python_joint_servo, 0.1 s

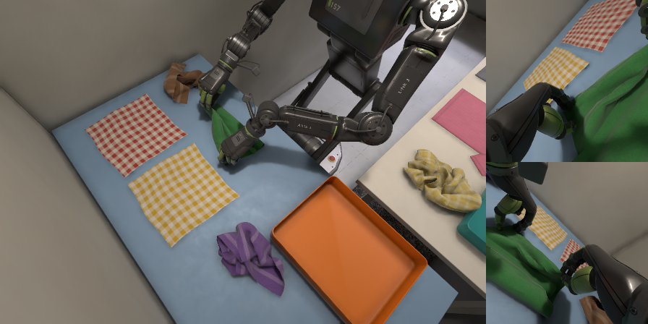R joints 13 25 -25 112 5 -60 25, 520 -164 69, 32 0 -95, 93 17 31, 0, tips 17 45 121, 23 56 124, 6 54 123, -10 43 56, -22 42 51. L joints 50 16 -66 77 26 -62 44, 571 25 18, -1 0 -100, -97 26 0, 28, tips 15 -25 124, 24 -68 126, 6 -68 125, -10 -40 66, -21 -39 60. Torso joints 440. Base. Camera 869 363 830, -34 -32 -88, -76 65 5
right.servo_j([0.222, 0.431, -0.445, 1.949, 0.086, -1.054, 0.429])
right.gripper.move(0.000)
right.move_thumb(0.017, 0.045, 0.121)
right.move_index(0.023, 0.056, 0.124)
right.move_middle(0.006, 0.054, 0.123)
right.move_ring(-0.010, 0.043, 0.056)
right.move_little(-0.022, 0.042, 0.051)
left.servo_j([0.877, 0.285, -1.159, 1.347, 0.462, -1.078, 0.767])
left.gripper.move(0.028)
left.move_thumb(0.015, -0.025, 0.124)
left.move_index(0.024, -0.068, 0.126)
left.move_middle(0.006, -0.068, 0.125)
left.move_ring(-0.010, -0.040, 0.066)
left.move_little(-0.021, -0.039, 0.060)
torso.move(0.440)
base.move(0.000, 0.000, 0.000)

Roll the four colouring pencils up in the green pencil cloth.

right.move_thumb(0.017, 0.052, 0.118)
right.move_index(0.022, 0.051, 0.122)
right.move_middle(0.005, 0.050, 0.121)
right.move_little(-0.021, 0.042, 0.051)
left.servo_j([0.871, 0.281, -1.161, 1.334, 0.455, -1.065, 0.766])
left.move_index(0.025, -0.068, 0.126)
left.move_middle(0.006, -0.068, 0.126)
